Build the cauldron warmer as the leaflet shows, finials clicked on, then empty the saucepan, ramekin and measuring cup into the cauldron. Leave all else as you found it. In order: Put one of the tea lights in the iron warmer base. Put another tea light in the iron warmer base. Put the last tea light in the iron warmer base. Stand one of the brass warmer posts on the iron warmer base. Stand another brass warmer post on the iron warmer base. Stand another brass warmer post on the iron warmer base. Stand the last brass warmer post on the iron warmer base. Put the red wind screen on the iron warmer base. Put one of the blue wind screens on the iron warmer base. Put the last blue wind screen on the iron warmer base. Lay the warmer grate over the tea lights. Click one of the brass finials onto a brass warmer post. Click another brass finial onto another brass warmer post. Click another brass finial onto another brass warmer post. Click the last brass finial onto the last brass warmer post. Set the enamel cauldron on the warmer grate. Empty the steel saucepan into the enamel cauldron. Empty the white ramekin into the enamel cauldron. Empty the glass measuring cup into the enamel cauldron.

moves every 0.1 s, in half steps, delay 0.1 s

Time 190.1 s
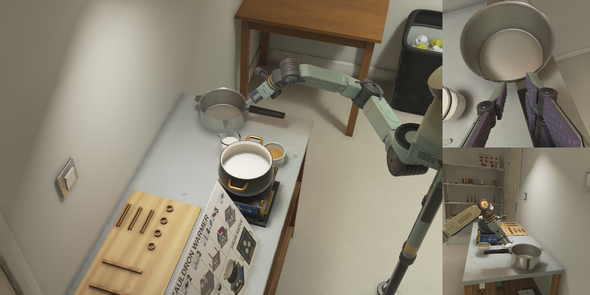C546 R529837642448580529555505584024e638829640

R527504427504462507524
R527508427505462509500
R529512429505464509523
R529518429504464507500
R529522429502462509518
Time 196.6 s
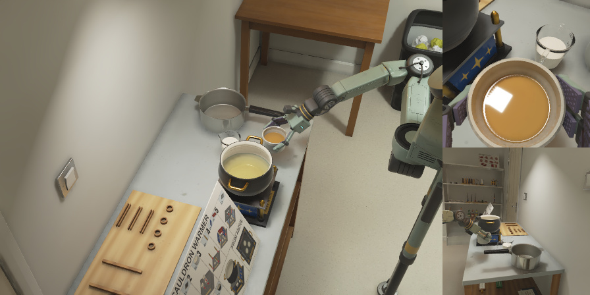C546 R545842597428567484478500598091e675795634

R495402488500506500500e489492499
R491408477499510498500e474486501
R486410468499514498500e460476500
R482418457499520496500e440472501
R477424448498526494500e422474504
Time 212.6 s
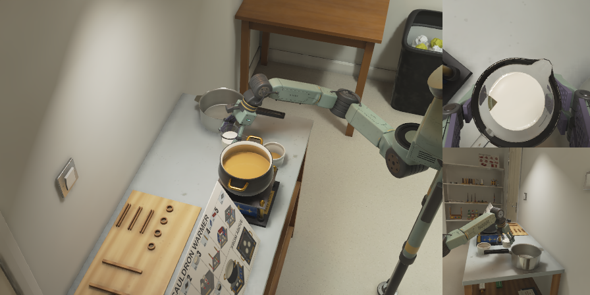C546 R505851609454587484468501595078e616833633

R506406476497518497500
R507406468499520496500
R509406464499520496500
R509406461497520497500
R510406460497520497500
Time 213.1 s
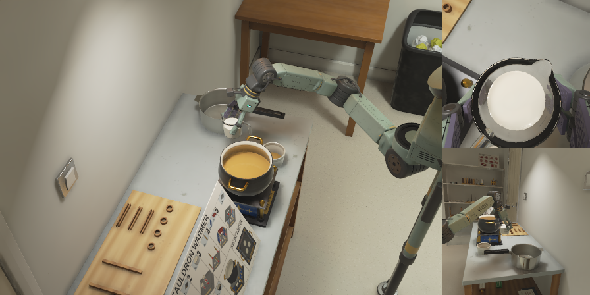C546 R507826601455589490486504599078e611816631

R512412458497520497500
R511414451497520497500
R513426441497522497500
R519440426496522495500
R521460417496522495500
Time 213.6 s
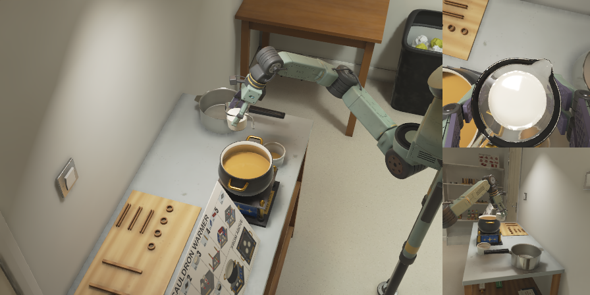C546 R510805588456590497505506600078e606799624

R522480408496522498500
R522496405496522498500
R523504404495520497500
R525506406496518495500
R524508408497518497500
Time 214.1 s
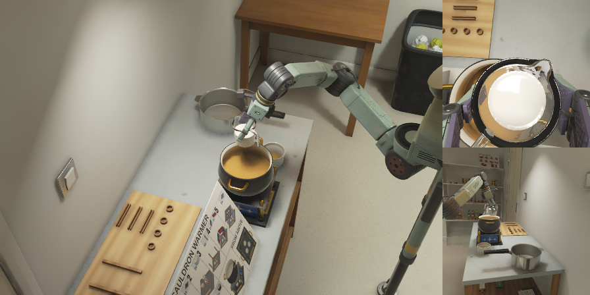C546 R516802563459591502525509596078e601790616

R521506414496518498500
R519506429496516498500
R514504446497512497500
R510502465499506498500
R504498480499504498500
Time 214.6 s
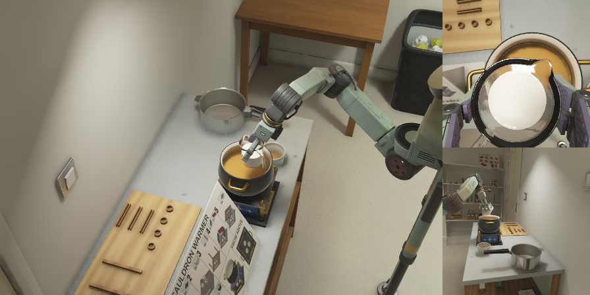C546 R521804544461592506538510592078e595785608

R502498493
hold
hold
R500498500497500500500
R502498499492500496500
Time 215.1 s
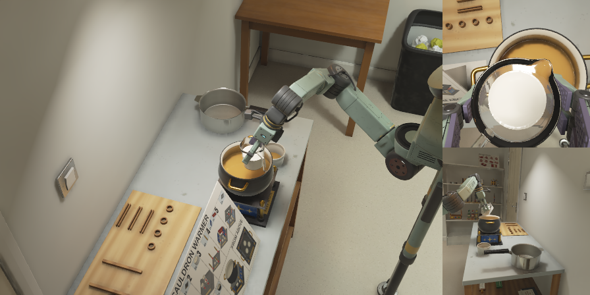C546 R521804543462592506540511591078e594784606

R502496499486500493500
R502496499482500491500
R503496497479500491500
R503498497478500490500
R502500499478500490500
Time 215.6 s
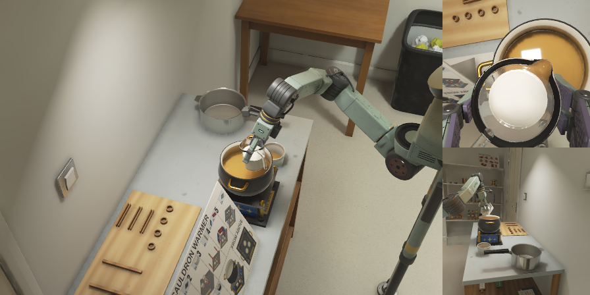C546 R522804542468594492541521589078e593788608

R500500500478500490500
R502500499478500490500
R502498499480500488500
R500498500480500488500
R500500500478500490500
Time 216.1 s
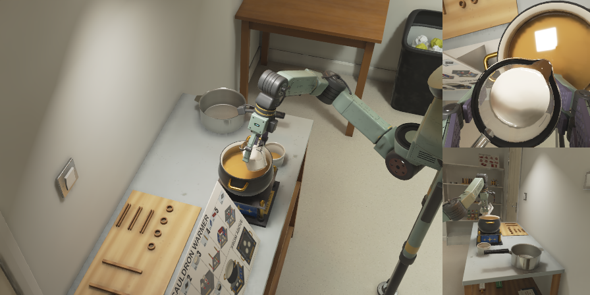C546 R522804542478594474544534583078e592794610

R501500502478500490500
R500500503478500490500
R498500501479500491500
R498500501481500490500
R500498503481500490500
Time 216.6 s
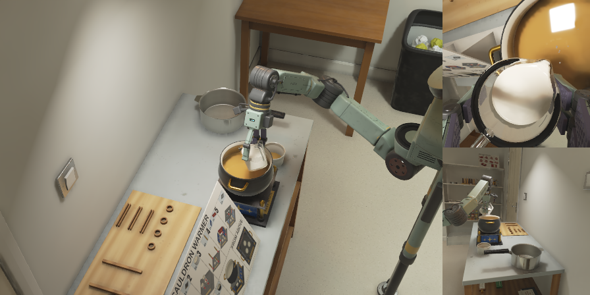C546 R522805543486589456547545576078e591801612

R501500502481500490500
R500500503479500491500
R498500504479500491500
R498500504478500490500
R498502504480500488500
